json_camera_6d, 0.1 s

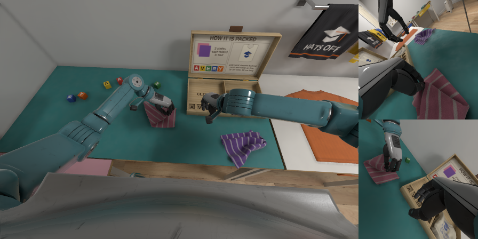R 122 -31 589, 0 50 87, -30 -83 48, 31, tips 15 24 125, 22 70 125, 4 70 125. L -67 -34 697, 9 51 86, -100 2 9, 0, tips 16 -43 122, 21 -56 125, 4 -54 123. Base. Head 3 60. Camera 1418, 0 -50 -87
{"right": {"position": [0.122, -0.031, 0.589], "rotation": [-0.955, 0.254, -0.152, -0.296, -0.828, 0.475], "gripper": 0.031, "thumb": [0.015, 0.024, 0.125], "index": [0.022, 0.070, 0.125], "middle": [0.004, 0.070, 0.125]}, "left": {"position": [-0.067, -0.034, 0.697], "rotation": [-0.030, 0.861, -0.508, -0.996, 0.018, 0.089], "gripper": 0.000, "thumb": [0.016, -0.043, 0.122], "index": [0.021, -0.056, 0.125], "middle": [0.004, -0.054, 0.123]}, "base": [0.000, 0.000, 0.000], "head": [0.056, 1.048]}

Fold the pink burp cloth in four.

{"right": {"position": [0.122, -0.031, 0.589], "rotation": [-0.955, 0.254, -0.152, -0.296, -0.828, 0.476], "gripper": 0.031, "thumb": [0.015, 0.024, 0.125], "index": [0.021, 0.070, 0.125], "middle": [0.004, 0.070, 0.125]}, "left": {"position": [-0.062, -0.028, 0.708], "rotation": [-0.021, 0.866, -0.500, -0.995, 0.029, 0.092], "gripper": 0.000, "thumb": [0.017, -0.052, 0.119], "index": [0.020, -0.048, 0.121], "middle": [0.004, -0.054, 0.124]}, "base": [0.000, 0.000, 0.000], "head": [0.056, 1.047]}
